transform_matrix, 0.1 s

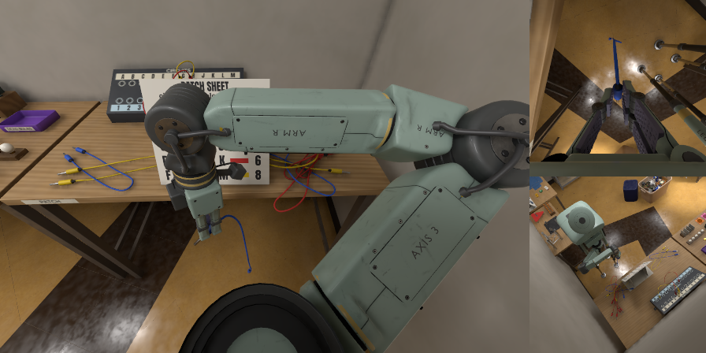R 455 110 928, -4 7 -100, -87 -50 0, 15. Base. Head -2 47. Camera 236 -3 1310, 68 -2 -73, -3 -100 0
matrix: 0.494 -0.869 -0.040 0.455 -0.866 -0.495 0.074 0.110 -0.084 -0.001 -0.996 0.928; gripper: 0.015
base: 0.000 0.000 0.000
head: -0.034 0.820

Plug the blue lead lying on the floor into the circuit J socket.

matrix: 0.494 -0.869 -0.040 0.455 -0.866 -0.496 0.072 0.110 -0.082 -0.001 -0.997 0.931; gripper: 0.000
